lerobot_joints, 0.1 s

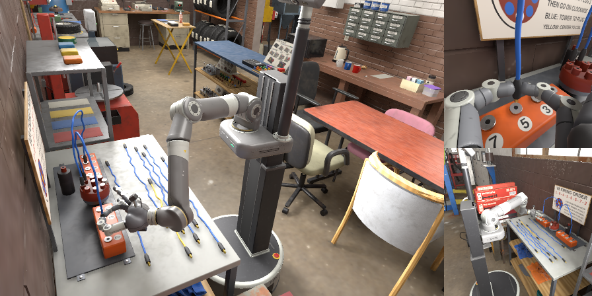R joints -19 74 36 79 87 -112 83, 770 288 122, 88 -46 -14, -47 -89 0, 8, tips 0 -17 157, 30 126 156, 0 14 159, -30 126 155. Torso joints 845. Base. Camera 764 1181 904, -39 -77 -50, -91 41 7
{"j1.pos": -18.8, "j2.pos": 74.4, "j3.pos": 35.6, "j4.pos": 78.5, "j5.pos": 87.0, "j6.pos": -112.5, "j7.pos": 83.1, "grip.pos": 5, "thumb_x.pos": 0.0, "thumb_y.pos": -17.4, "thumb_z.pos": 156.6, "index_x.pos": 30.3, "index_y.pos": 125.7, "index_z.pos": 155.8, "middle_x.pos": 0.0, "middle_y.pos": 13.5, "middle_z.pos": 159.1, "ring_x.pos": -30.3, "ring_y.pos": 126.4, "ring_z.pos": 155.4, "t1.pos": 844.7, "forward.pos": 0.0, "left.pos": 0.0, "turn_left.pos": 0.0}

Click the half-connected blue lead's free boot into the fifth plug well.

{"j1.pos": -18.8, "j2.pos": 74.5, "j3.pos": 35.6, "j4.pos": 78.4, "j5.pos": 87.0, "j6.pos": -112.4, "j7.pos": 83.1, "grip.pos": 0, "thumb_x.pos": 0.0, "thumb_y.pos": -3.4, "thumb_z.pos": 148.9, "index_x.pos": 30.3, "index_y.pos": 125.7, "index_z.pos": 155.8, "middle_x.pos": 0.0, "middle_y.pos": -10.2, "middle_z.pos": 145.0, "ring_x.pos": -30.3, "ring_y.pos": 126.4, "ring_z.pos": 155.5, "t1.pos": 844.7, "forward.pos": 0.0, "left.pos": 0.0, "turn_left.pos": 0.0}
